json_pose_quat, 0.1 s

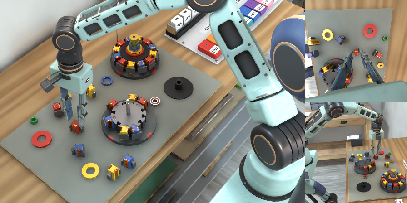R 557 157 87, -3 12 -99, 97 26 0, 30. Base. Camera -116 623 1106, 41 -49 -77, -77 -64 0
{"arm": {"position": [0.557, 0.157, 0.087], "rotation": [0.047, -0.608, -0.792, -0.039], "gripper": 0.030}, "base": [0.000, 0.000, 0.000]}

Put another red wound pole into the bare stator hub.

{"arm": {"position": [0.556, 0.159, 0.089], "rotation": [0.001, -0.611, -0.792, -0.004]}}
